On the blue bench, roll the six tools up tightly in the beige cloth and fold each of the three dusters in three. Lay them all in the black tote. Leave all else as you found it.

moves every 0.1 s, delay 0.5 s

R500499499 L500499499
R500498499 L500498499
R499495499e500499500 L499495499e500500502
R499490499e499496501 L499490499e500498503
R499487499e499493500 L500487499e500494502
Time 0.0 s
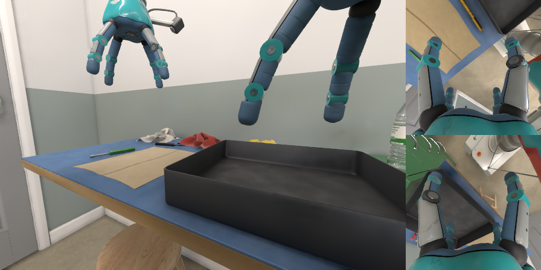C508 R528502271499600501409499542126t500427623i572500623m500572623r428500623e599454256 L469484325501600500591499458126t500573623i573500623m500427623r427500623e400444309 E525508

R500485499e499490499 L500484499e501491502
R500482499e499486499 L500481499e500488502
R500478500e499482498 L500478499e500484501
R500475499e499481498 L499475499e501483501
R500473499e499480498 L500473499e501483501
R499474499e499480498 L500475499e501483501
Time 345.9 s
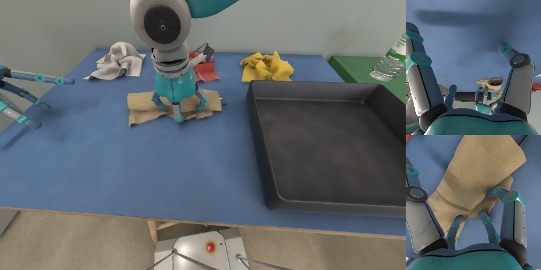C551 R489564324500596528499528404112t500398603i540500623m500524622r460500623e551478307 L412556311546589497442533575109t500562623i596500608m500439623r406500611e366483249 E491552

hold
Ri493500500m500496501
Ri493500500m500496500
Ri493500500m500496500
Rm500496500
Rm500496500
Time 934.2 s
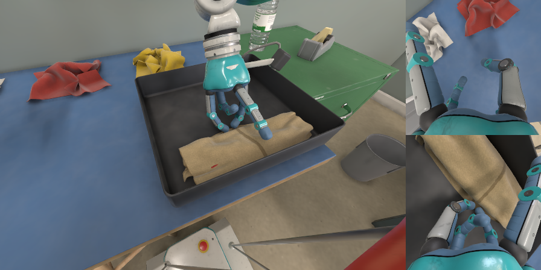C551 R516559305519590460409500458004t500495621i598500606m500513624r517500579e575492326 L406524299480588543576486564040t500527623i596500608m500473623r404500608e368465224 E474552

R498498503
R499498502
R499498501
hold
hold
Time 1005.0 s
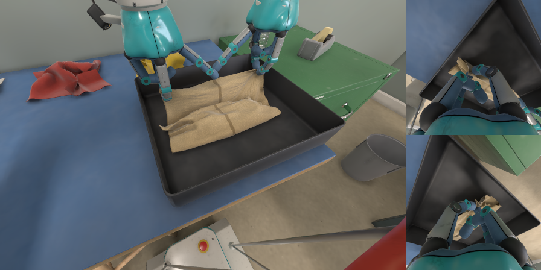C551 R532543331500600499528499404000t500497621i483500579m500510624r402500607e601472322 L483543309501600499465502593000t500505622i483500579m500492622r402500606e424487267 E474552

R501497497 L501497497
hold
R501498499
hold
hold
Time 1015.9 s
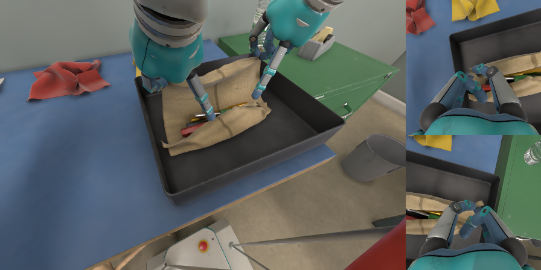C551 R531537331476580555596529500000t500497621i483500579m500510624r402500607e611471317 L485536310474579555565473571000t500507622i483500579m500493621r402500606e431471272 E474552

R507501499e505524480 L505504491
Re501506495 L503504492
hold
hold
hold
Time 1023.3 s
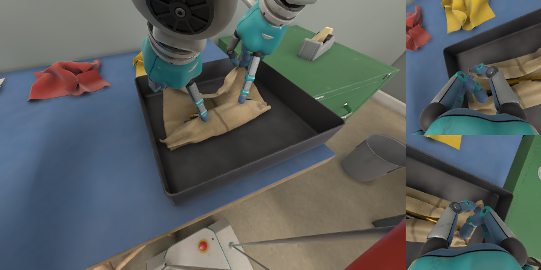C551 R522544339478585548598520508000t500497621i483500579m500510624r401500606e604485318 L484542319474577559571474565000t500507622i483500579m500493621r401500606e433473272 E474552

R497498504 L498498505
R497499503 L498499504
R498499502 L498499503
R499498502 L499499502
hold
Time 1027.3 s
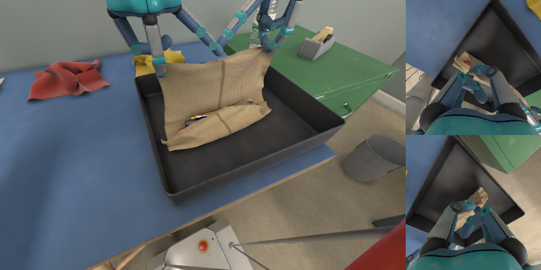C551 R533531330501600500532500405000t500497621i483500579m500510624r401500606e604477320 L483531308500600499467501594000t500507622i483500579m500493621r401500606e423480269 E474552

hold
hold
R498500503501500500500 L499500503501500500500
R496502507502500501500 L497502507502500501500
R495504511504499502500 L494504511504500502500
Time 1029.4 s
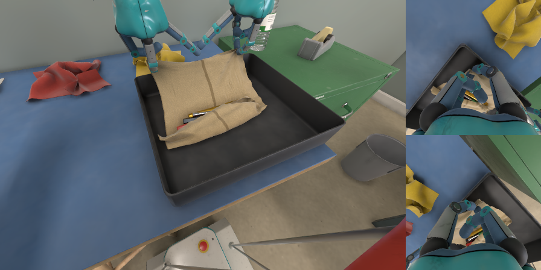C551 R523541352490597521533523409000t500497621i483500579m500510624r401500606e596484322 L473540331491597522466476591000t500507622i483500579m500493621r401500606e426480269 E474552

R496499507502500501500 L497498507503500501500
L498498504
R500499500
hold
hold
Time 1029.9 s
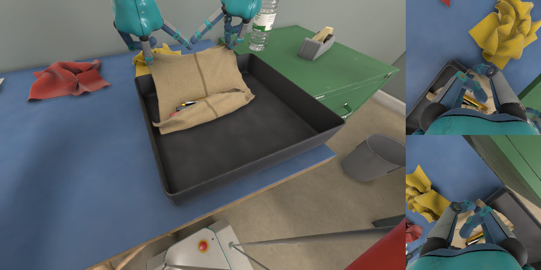C551 R518541362486594530533533412000t500497621i483500579m500510624r401500606e594485323 L468541341487594530467467588000t500507622i483500579m500493621r401500606e429480270 E474552

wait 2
R500499502501500500500 L499499501501500500500
R499500505503499501500 L499500504502500501500
R497501507504498501500 L497501507503500502500
R497502508504498501500 L497501509504500502500t500496498
R496501509504498501500 L497501509504500502500
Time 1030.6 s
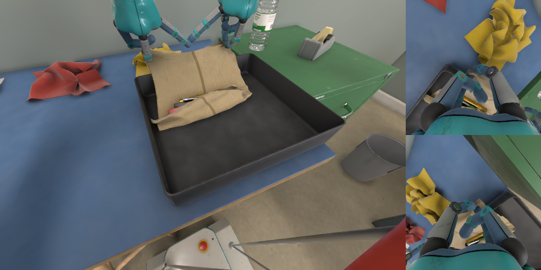C551 R518542363486594531533534412000t500497621i483500579m500510624r401500606e593485323 L468541342486594532467465588000t500507622i483500579m500493621r401500606e429479270 E474552

R497501508504498501500 L497501508504500502500
R498501506504499501500 L498500507503500501500
R499501504503499501500 L498500505502500501500
hold
R500499500
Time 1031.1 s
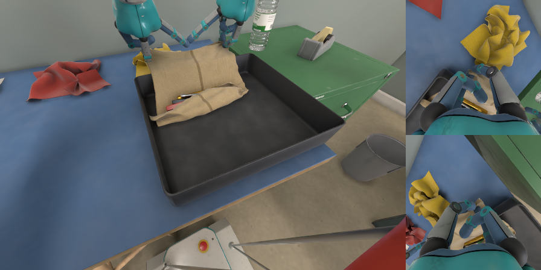C551 R516543367483592536535540415000t500497621i483500579m500510624r402500606e592486323 L466542346483592537468460586000t500507623i483500579m500493621r402500606e431480270 E474552

hold
hold
hold
hold
R500497498502497499500 L501497498501502501500
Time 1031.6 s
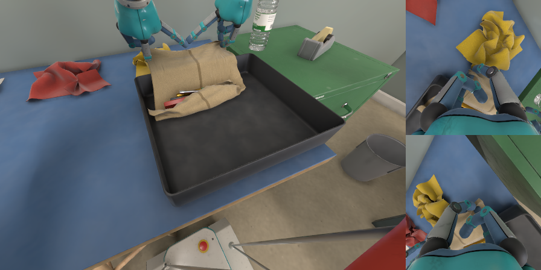C551 R516544369482590539536544417000t500497621i483500579m500510624r402500607e592487323 L465542348482590540470457585000t500507623i483500579m500494621r402500607e433480270 E474552

R500496496504494497500 L502496497501504503500
R501495494506491496500 L503495495502507506500
R502495493507489496500 L504494494502509508500
R501495492508488496500 L504493493502510508500
R501494492508488495500 L505493493502510508500
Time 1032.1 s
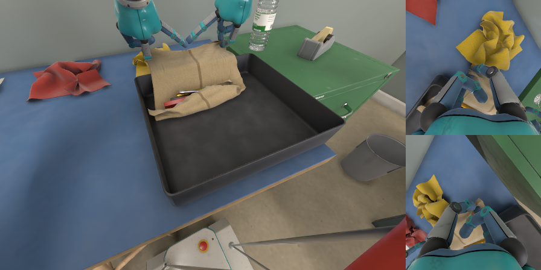C551 R516543369481590540537544418000t500497621i483500579m500510624r402500607e593487323 L465542348482590540471456585000t500507623i483500579m500494621r402500607e432480270 E474552

R501494492508488495500 L504493493502510509500
R502494492508488495500 L504493493502510508500
R502494492508488495500 L504494493502511508500
R501493493509489496500 L505494492501511508500
R501493493508489496500 L505494492501510509500
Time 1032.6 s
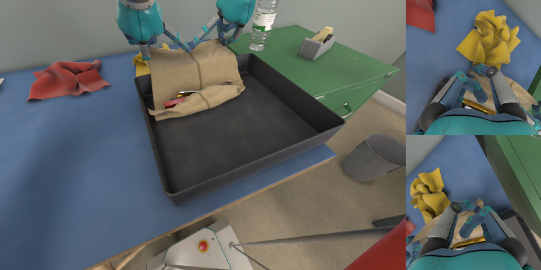C551 R516541366480586548556550433000t500497621i483500579m500510624r402500607e595484323 L467540345477585547493450587000t500507623i483500579m500494621r402500607e430478271 E474552

R502494492508489495500 L505495491501510509500
R502495491508489495500 L506496490501510509500
R502495491508489495500 L506495491502510509500
R503496490508490495500 L506496490501510509500
R503496489509490494500 L506497489501509510500
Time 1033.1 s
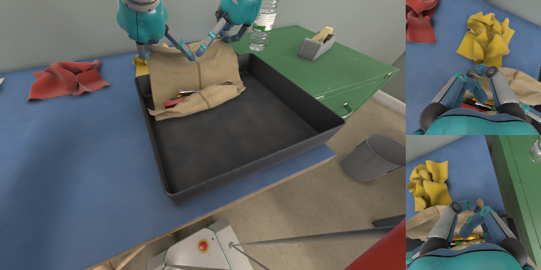C551 R516538362476580555573552456000t500497621i483500579m500510624r402500607e599482322 L469537342474579555519449584000t500507623i483500579m500494621r401500606e428474271 E474552

R504497488509490493500 L507498488501509511500
R504497488509491493500 L508498487500509511500
R504498488509491493500 L507498487500509510500
R504498488509491494500 L507498488501509510500
R503498488508491494500 L506499489501509511500
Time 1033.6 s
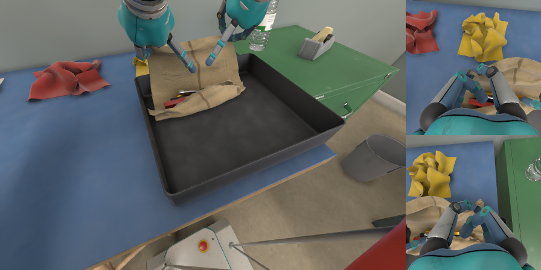C551 R517536356472573563586548483000t500497621i483500579m500510624r402500607e602480321 L473535336471572563546453575000t500507623i483500579m500494621r401500606e429471271 E474552

R503498489508491493500 L506499489501508511500
R504499489508491494500 L506499488501507509500
R504500488507492495500 L507501487500506506500
R505504485504496497500 L508506486
R506509484 L508510485
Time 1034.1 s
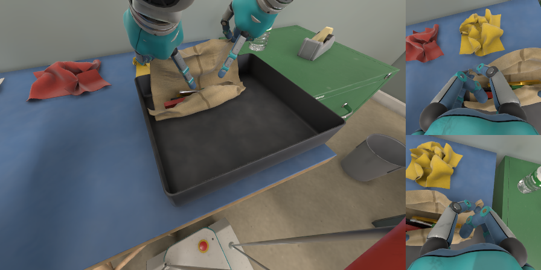C551 R519535350470567568592539503000t500497621i483500579m500510624r402500607e604480320 L476535331468566568565463566000t500507623i483500579m500494621r401500606e432468272 E474552

R505513488 L505513489
R503515494 L502514494
R501513498 L501512498
R500509499 L500508500
L500504500
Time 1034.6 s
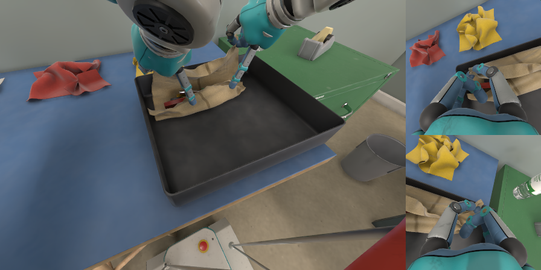C551 R521538343467562571594530517000t500497621i483500579m500510624r402500607e606482318 L480538324468562571574469560000t500507623i483500579m500494621r401500606e436468272 E474552

R500500500
hold
hold
R499499501 L499499501
R499499502 L499499502
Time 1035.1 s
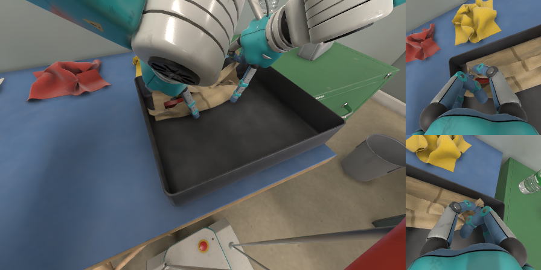C551 R522544342467562571594530517000t500497621i483500579m500510624r402500607e606486317 L480544323468562571573469560000t500507623i483500579m500494621r401500606e437473272 E474552

R498499503 L498499504
R498499505 L498500505
R497499505 L497500505
R497499505 L497499505
R497498505 L497498506
R497498505 L497497506
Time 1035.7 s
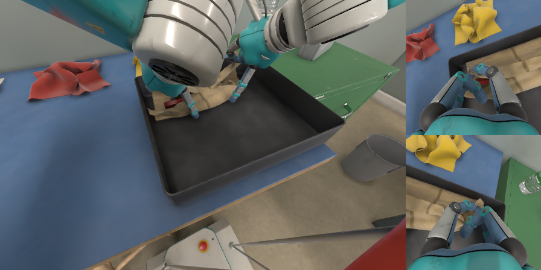C551 R521544343467562571594530516000t500497621i483500579m500510624r402500607e605486317 L480544324468562571573469560000t500507623i483500579m500494621r401500606e437473272 E474552

R498498505 L497496506
R498497505 L498496506
R498496505 L498496505501500501500
R497495505 L498496505
R497495504 L497496505
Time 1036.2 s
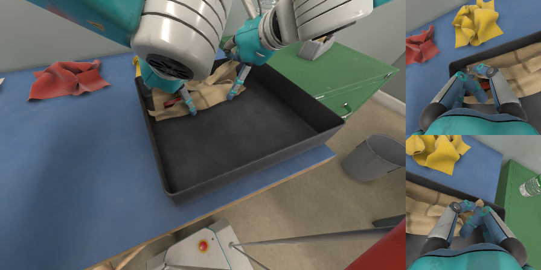C551 R520544346467562571594531516000t500497621i483500579m500510624r401500606e604486318 L478544327468563571573469560000t500507623i483500579m500494621r401500606e436473272 E474552

R498496504 L497496505
R498496504 L498496504
R499495504 L499496504
R499496502 L499496503
R499497501 L499497502
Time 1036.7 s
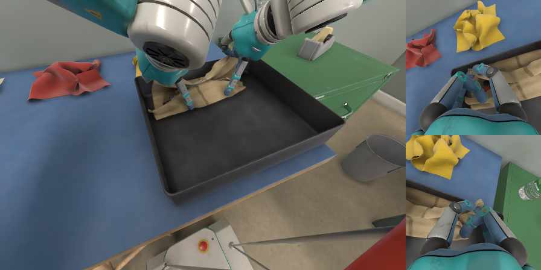C551 R518543349467562571594530516000t500497621i483500579m500510624r401500606e603485319 L477542330468562572574469560000t500507623i483500579m500494621r401500606e436472272 E474552

hold
R500498500
hold
hold
L500498499
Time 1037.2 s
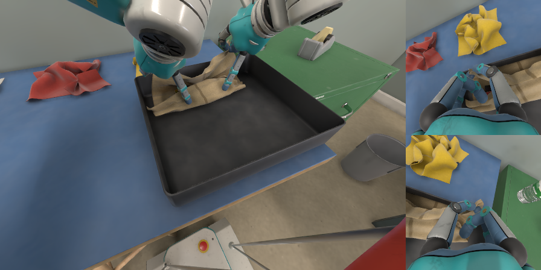C551 R517542351467562571594530516000t500497621i483500579m500510624r401500606e602484320 L476541332468562572574469560000t500507623i483500579m500494621r401500606e435471272 E474552

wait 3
R501498498 L501498498
R502497497 L502497496
R502495495 L503495495
R503495494e504502497 L503494493
R503496493 L503496492
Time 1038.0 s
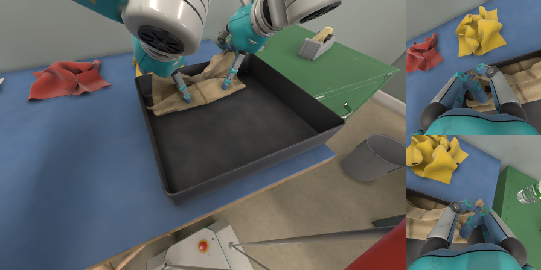C551 R517541351467562571594530516000t500497621i483500579m500510624r401500606e602484320 L476541333468562572573469560000t500507623i483500579m500494621r401500606e435471272 E474552

R504498492 L504499492
R504501493 L504501492
R504502493 L503503492
R503503494 L503505494
R502504495 L502506496
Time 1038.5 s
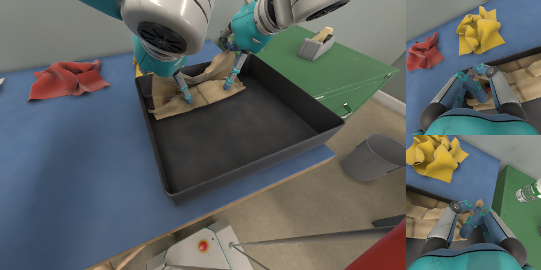C551 R518540349467562571594531517000t500497621i483500579m500510624r401500606e604484319 L477539330468562572573469560000t500507623i483500579m500494621r401500606e435470272 E474552

R501506498 L501506498
R500507500 L500506501
R498505502 L498504504
R497502504 L497502506
R497500506 L496500507
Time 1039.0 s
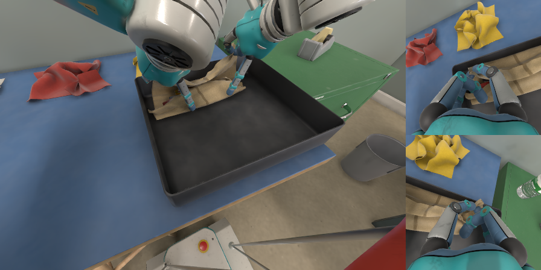C551 R520542346467562571594530517000t500497621i483500579m500510624r401500606e605485318 L478542327468562572574469560000t500507623i483500579m500494621r401500606e436472272 E474552

R497499507 L496499508500500500500r504500503
R497499507 L496499508r504500503
R497499507 L496499508r505500504
R497498506 L496498508r505500503
R497497506 L496498507r501500501
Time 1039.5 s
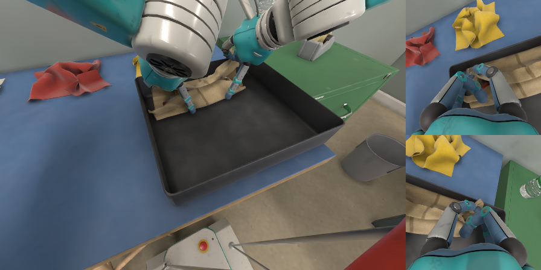C551 R519545348467562571594530516000t500497621i483500579m500510624r401500606e604487318 L477544329468562571574469560000t500507623i483500579m500494621r400500604e436473272 E474552

R497497506 L496497507r498500498
R497497505 L497497506r496500497
R498498504 L499497504
R499498503 L499497503
R499498501
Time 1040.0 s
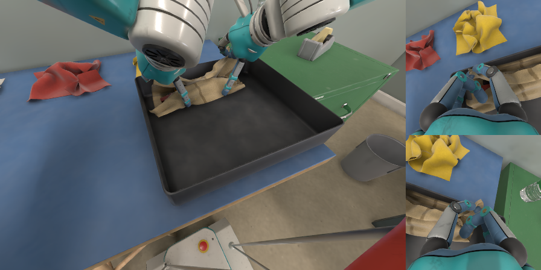C551 R517545351467562571594530516000t500497621i483500579m500510624r401500606e602486319 L475544334468562571573469560000t500507623i483500579m500494621r406500610e436473272 E474552

Lr499500499
hold
hold
hold
hold
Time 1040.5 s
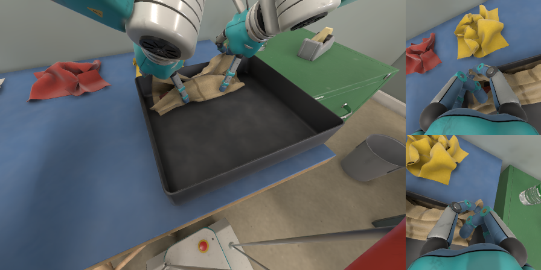C551 R516544354467562571594530517000t500497621i483500579m500510624r401500606e601486320 L474543336468562571573469560000t500507623i483500579m500494621r403500607e435473272 E474552

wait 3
R500498500 L500498500
R499496500 L500497501
R498494501 L499495501
R498493501 L499493501
R498493501 L499493502
R498493501 L499493502
R498493501 L499493502
R498494501 L499494502
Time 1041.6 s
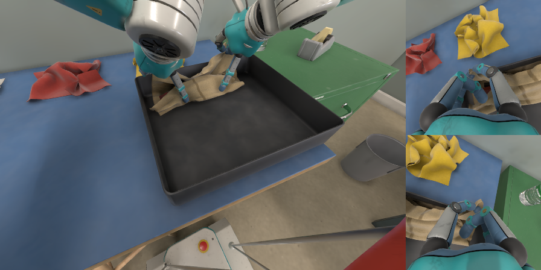C551 R516543354467562571594530516000t500497621i483500579m500510624r401500606e601485320 L474543336468562571574469560000t500507623i483500579m500494621r403500607e435472272 E474552

R497494502 L499494502
R497494502 L499494502
R497494502 L498494503
R497494503 L498494503
R497494503 L499495503
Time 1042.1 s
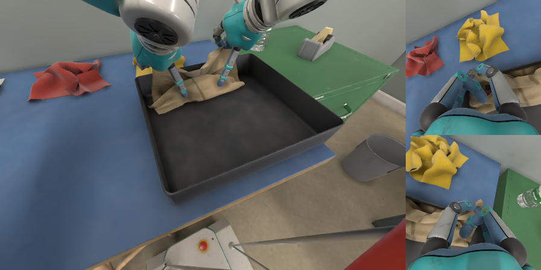C551 R514540355467562571594530516000t500497621i483500579m500510624r401500606e600484321 L473540338468562572574469560000t500507623i483500579m500494621r403500607e434470272 E474552

R498495502 L499496503
R499496501 L499496502
R499497501 L499496501
hold
R500498500
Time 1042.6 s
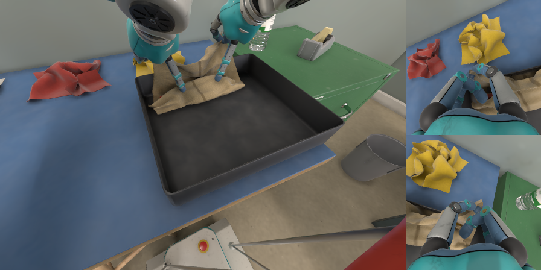C551 R513538357467562571594530516000t500497621i483500579m500510624r401500606e599482322 L473538339468562571573469560000t500507623i483500579m500494621r403500607e434469272 E474552

hold
hold
hold
hold
hold
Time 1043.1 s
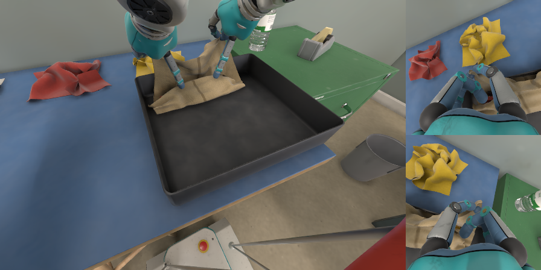C551 R512537357467562571594530516000t500497621i483500579m500510624r401500606e598482322 L472537340468562572574469560000t500507623i483500579m500494621r403500607e434469272 E474552

R500499500497501500500 L500499500498499498500
R501500501494502500500 L499500501496497496500
R502501502492504500500 L498501501495495493500
R502502503489506500500 L497501501493494491500
R502502503487506500500 L496501501492494491500
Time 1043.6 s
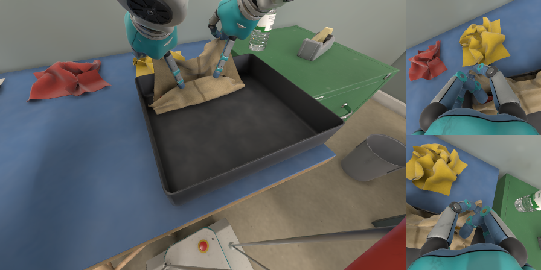C551 R512537357467562571594530516000t500497621i483500579m500510624r401500606e598482322 L472537340468562572573469560000t500507623i483500579m500494621r403500607e434469272 E474552

R502502503487506500500 L496502501493494491500
R503502504488506499500 L497502501493494491500
R502502503488506499500 L497502502492494490500
R502503503488506500500 L497502502492493490500
R502503503488506500500 L497502502493493491500
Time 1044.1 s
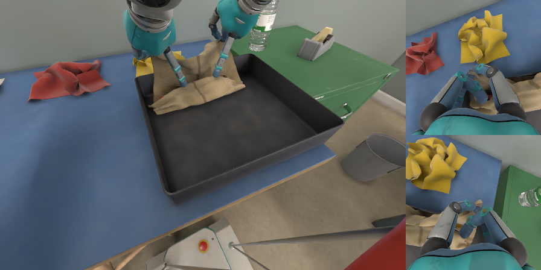C551 R513539359473574562595532503000t500497621i483500579m500510624r401500606e597479323 L471538341471574561563467570000t500507623i483500579m500494621r403500607e431470272 E474552

R503503504488508500500 L497503502493493492500
R503504504490509500500 L497504502494491492500
R502506504491509500500 L497505502494490492500
R502506504491510500500 L497505502494491493500
R502505504491510500500 L497505502495491494500
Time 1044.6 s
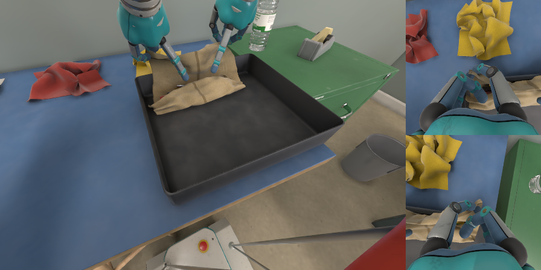C551 R515541361480587546594531484000t500497621i483500579m500510624r401500606e594477325 L469540342479586546548468582000t500507623i483500579m500494621r403500607e429472271 E474552

R502504503492508501500 L497505502496492494500
R502503502494506501500 L498503502496494495500
R501502501496504500500 L499502501497496497500
R501501500 L500500500499498499500
R500499499500501500500
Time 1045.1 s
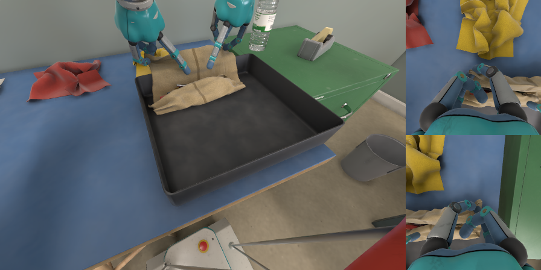C551 R516545363486593533589527464000t500497621i483500579m500510624r401500606e590478326 L468544343485593533531472591000t500507623i483500579m500494621r403500607e432476271 E474552

hold
L500499499
hold
hold
Lt500506499m500493502
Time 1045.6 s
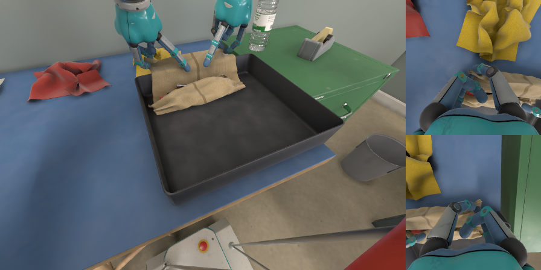C551 R516547364488596527586524454000t500497621i483500579m500510624r401500606e589479326 L467546344488596527521476595000t500507623i483500579m500494621r403500607e434478271 E474552

Lt500517502m500490501
Lt500517501
Lt500514500m500489501
Lt500506498m500487502
Lt500500497m500487502
hold
